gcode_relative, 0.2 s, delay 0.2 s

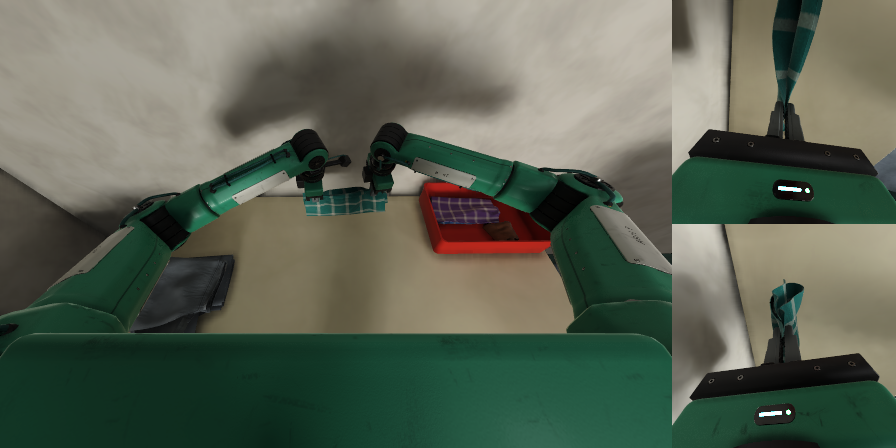R 635 -116 285, 20 3 -98, -96 -17 -20, 5. L 612 68 282, 19 2 -98, -97 -11 -19, 4. Base. Head 0 54. Camera 128 3 817, 58 0 -82, 0 -100 0

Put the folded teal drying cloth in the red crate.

T1 G91 G1 X-0.3 Y-1.1 Z0.1 A0.0 B0.0 C0.0 S0.0
T2 G91 G1 X-0.3 Y-1.1 Z0.2 A0.0 B0.0 C0.0 S5.6
M100 (base) 8.1 -57.5 -0.6
